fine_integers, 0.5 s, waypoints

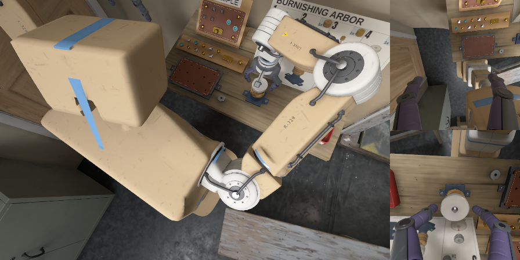R 395 -175 122, 0 0 -100, -6 100 0, 69, tips 0 -43 146, 0 42 147. L 309 269 359, 0 0 -100, 0 -100 0, 126, tips 0 75 146, 0 -74 147. Base. Camera -3 -258 848, 16 26 -95, 53 -84 -14
39491,-17492,12180,966,-31362,-36,6872,0,-4299,14584,0,4233,14679,30907,26870,35851,31401,4,-33,12610,0,7456,14601,0,-7407,14653,0,0,0

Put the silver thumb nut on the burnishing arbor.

37012,-13603,15048,965,-31369,-47,4576,0,-3034,14585,0,2998,14680,30879,26831,35869,31403,5,-16,12610,0,7456,14601,0,-7407,14654,16,-14,2
